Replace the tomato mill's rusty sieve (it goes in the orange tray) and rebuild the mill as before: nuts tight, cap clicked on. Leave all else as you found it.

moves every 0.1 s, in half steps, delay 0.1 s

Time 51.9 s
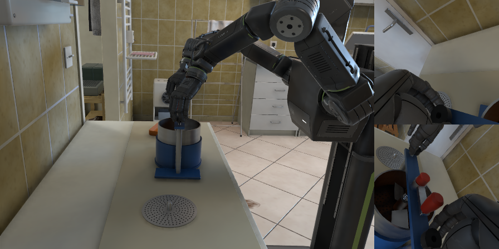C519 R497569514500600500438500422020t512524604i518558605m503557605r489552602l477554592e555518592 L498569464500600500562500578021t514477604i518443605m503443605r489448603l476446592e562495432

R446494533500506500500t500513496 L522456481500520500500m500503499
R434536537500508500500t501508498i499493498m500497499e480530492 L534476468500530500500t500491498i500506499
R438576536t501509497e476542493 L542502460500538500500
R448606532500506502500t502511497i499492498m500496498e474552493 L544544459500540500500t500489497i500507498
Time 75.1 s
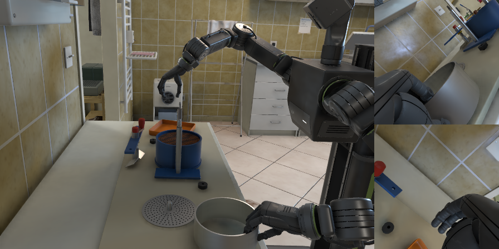C519 R487570539500600500400500498041t512512605i518566605m503566606r489567603l476569592e560516597 L542608386459588524577548458001t513472604i518458605m504459604r489457602l477444592e645590390

hold
Li499505498
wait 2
R506492489t500506500i500495500m500494500r500495500l500495500 L502498502500500500500t500490497i500503499r500501500
R510482469 Lt500501500i501500500m500501500r500501500
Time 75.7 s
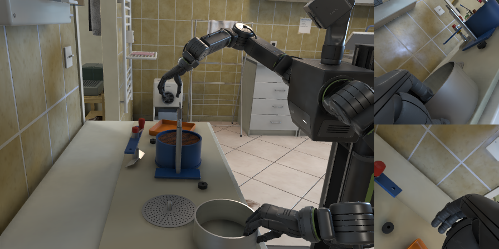C519 R487570539500600500400500498041t512512605i518566605m503566606r489567603l476569592e560515597 L542610386459588524577548458001t513472604i517458604m504459604r489457602l477444592e645589390

R516470441t500506500i500495500m500494500r500494500l500495500 Li501499500m500499500r500499500l500499500
R520464416t500501500i500499500m500499500r500496500l500496500e481466443 Lt500501500i500498500m500498500r500498500l500498500
R526464394t501506499i500497500m500498499e478462427 L502496502t500501500i500498500m500497500r500497500l500497500
R527472381t500502500i500498500m500499500e473464414 L502492502t500502500i500497500m500496500r500497500l500496500
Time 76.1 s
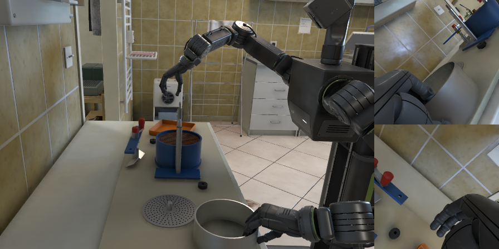C519 R488567531500600500400500499030t512518605i518561605m503560606r489561603l476562592e558512592 L542610386459588524577547458005t513474605i518456605m504458604r489456602l477443592e645589390

R530486375t500505499m500498499e469474408 L502480502t500506500i500490500m500490501r500489500l500494500
R530506375t501510498i500494499m500496499e469484405 L500464502t500501499i500494500m500494501r500494500l500499500
R529536383t500499500i500499500m500499500e467498405 L500440502t500505500i500491501m500490502r500491500l500496500
R526560394i500501500m500501501e466512409 L499422504i500493501m500492501r500493500
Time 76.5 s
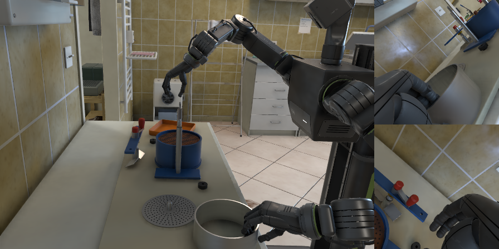C519 R493564511500600500400500499021t513524604i518558605m503558605r489559603l476561592e553507577 L542607386459588524577548458016t512478605i518449605m504450604r489447602l476437592e645588389

R523580409e465524418 L485414514499496496500t500502500l501498500
R520586424e467532425 L465420528496490491500l501501500
R516574441e474530440 L438442544494480483500l500503500
R513556458 L417468559493474477500l500504500
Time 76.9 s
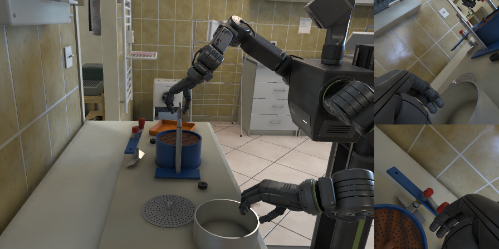C519 R496575494500600500400500499025t513520604i518559605m503558606r489559603l476561592e547510563 L540594387460589523579546459025t513480604i518442606m504442605r489441602l477436592e644583385

R509534475 L405484568492470473500m499500500
L399494572492468473500
L398500574492468473500
L398508574492468473500
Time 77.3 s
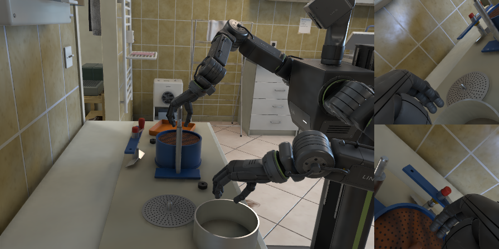C519 R498583488500600500400500499026t513520604i518559605m503558606r489559603l476561592e545513557 L525591397472595513591531471025t513480604i518442606m503442605r489440602l477439592e631567375

L398522574492468473500
L399534572492468473500e326402510
L404544566492470475500
L413550562493474477500
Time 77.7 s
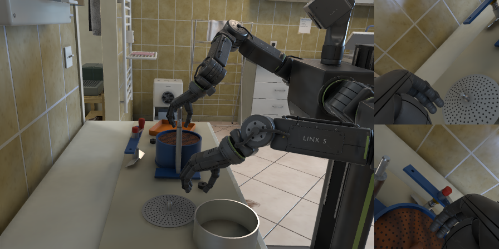C519 R498583488500600500400500499026t513520604i518559605m503558606r489559603l476561592e545513557 L509594408487599505598514487025t513480604i518442606m503442605r489440602l477439592e606548371

L431546550494480481500
L451534538495484487500
L472520523
L488508511
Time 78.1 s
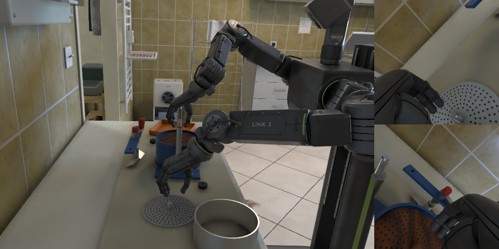C519 R497583488500600500400500498026t513520604i518559605m503558606r489559603l476561592e545513557 L496602416499600501600501500025t513480604i518442606m503442605r489440602l477439592e584541378

hold
hold
hold
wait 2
R501498504
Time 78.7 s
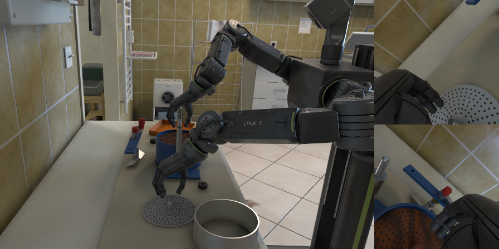C519 R498583488500600500400500498026t513520604i518559605m503558606r489559603l476561592e545513557 L495603418500600500600500502025t513480604i518442606m503442605r489440602l477439592e581540379

hold
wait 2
R500518502t500502500i500498500m500498499r500497500l501497500 L500518498t500498500i500502500m500502500r500503500l500502500
R500536502t500503500i500499500e485530499 L499536494t500497500i500503500m500501500
R500550502t501508498i500497499m500497499l500498500e478546503 L499550496t501492498i500506498m500502499l500502500
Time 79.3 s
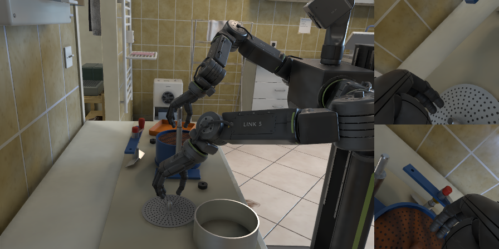C519 R497584489500600500400500498024t513521604i518558605m503557605r489558603l477559592e545513557 L495604417500600500600500502024t513479604i518443606m503443605r489442602l477440592e581541379

R502552502t500503500i500496500m500496500r500496500l500497500e478548503 L500552498t500497500i500503500m500504500r500504500l500504500
R503540503t500502501r500494500l500495500e486534501 L500538500t500498500i500504500m500505500r500506500l500505500
R503522503t499500501i500497501m500496501r500494500l500495500 L502522502t499500501r500506500l500505500
R502508502500500500500t500503500i500496500m500496500r500494499l500495500 L502508502t500498501i500505500m500505500r500506500l500505500
